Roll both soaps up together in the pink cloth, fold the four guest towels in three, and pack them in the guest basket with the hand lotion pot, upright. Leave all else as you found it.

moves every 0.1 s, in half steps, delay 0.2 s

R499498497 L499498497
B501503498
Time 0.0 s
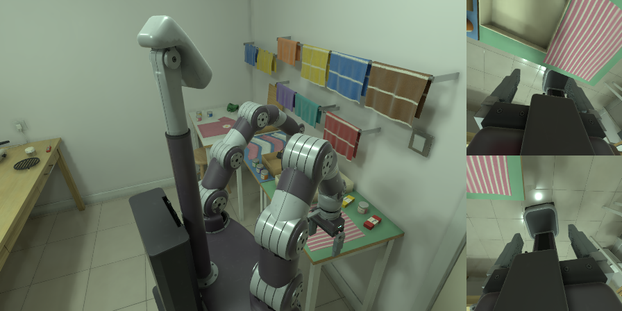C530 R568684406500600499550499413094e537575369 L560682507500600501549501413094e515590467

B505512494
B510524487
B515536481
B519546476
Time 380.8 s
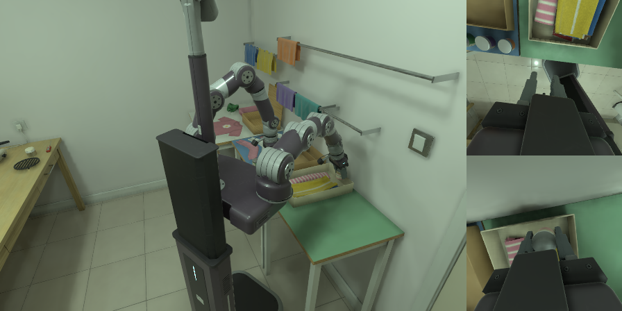C530 R634715545531595509529500404043e580616498 L539687541501600500523500403030e507569525

R498524499
R498526499
R498526499
R496524498
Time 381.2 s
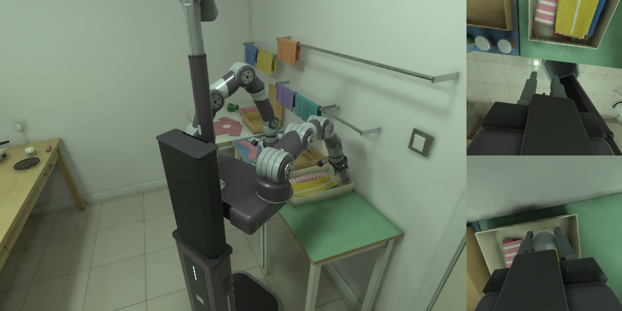C530 R634719545531595509529500404043e580620499 L539687541501600500523500403030e507569525

R496520498
R499516497
R498510499
hold
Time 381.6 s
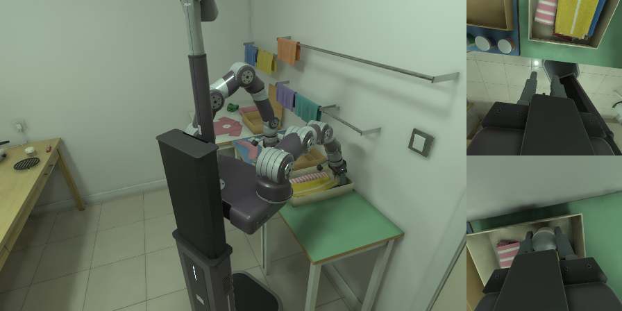C530 R634724545531595509529500404043e580626499 L539687541501600500523500403030e507569525

R498498499
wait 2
R498498499
R498500499
R498502499
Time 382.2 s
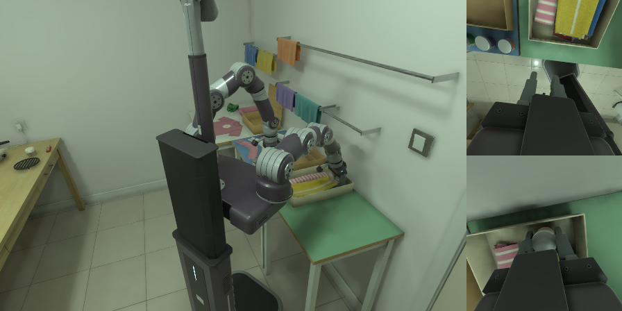C530 R634726545531595509529500404043e580627499 L539687541501600500523500403030e507569525

R499502497502500501500
R499502497
R499502497
R498502499
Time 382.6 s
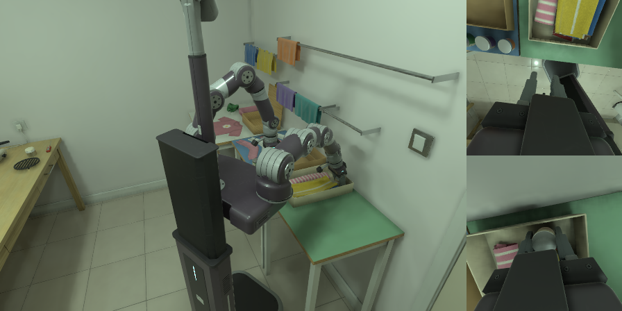C530 R634727545531595510529500404043e581628498 L539687542501600500523500403030e507569525

R498502499
R496502498
R498502499
R498502499
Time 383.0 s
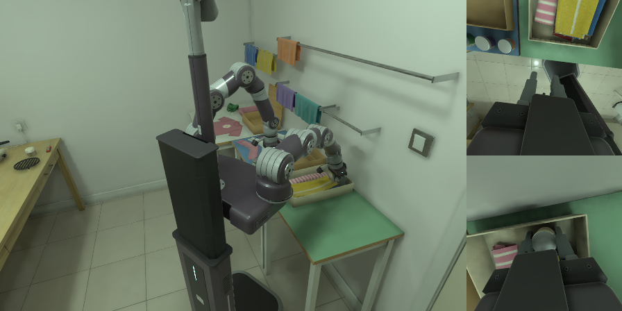C530 R634728545531595510529500404043e581629498 L539687541501600500523500403030e507569525

R499502497
R498498499
hold
hold
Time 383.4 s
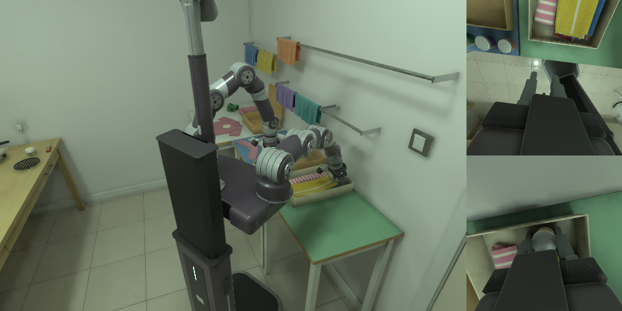C530 R634729545531595510529500404043e581630498 L539687541501600500523500403030e507569525

hold
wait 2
R497498497500500500514
hold
hold
